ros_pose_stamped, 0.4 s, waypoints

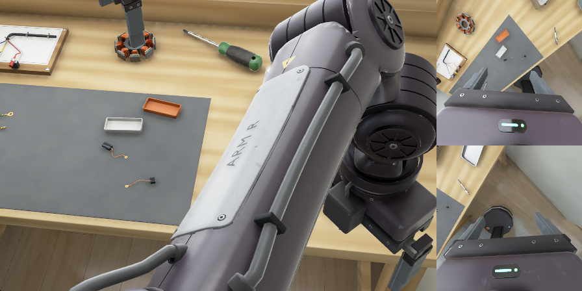R 565 -241 313, 0 0 -100, 0 -100 0, 110. L 564 236 301, -1 4 -100, -10 -99 -4, 94. Camera 286 -410 875, 34 51 -79, 80 -60 -4
right_pose: {position: {x: 0.5648, y: -0.2413, z: 0.3134}, orientation: {x: 1.000, y: 0.000, z: -0.001, w: 0.001}}
right_gripper: {position: 0.1100}
left_pose: {position: {x: 0.5639, y: 0.2363, z: 0.3007}, orientation: {x: -0.999, y: 0.048, z: 0.006, w: 0.020}}
left_gripper: {position: 0.0945}

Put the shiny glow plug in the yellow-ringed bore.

right_pose: {position: {x: 0.5651, y: -0.2419, z: 0.3127}, orientation: {x: 1.000, y: 0.000, z: 0.000, w: 0.000}}
left_pose: {position: {x: 0.5680, y: 0.1986, z: 0.2831}, orientation: {x: -0.961, y: 0.252, z: 0.021, w: 0.112}}
left_gripper: {position: 0.0337}
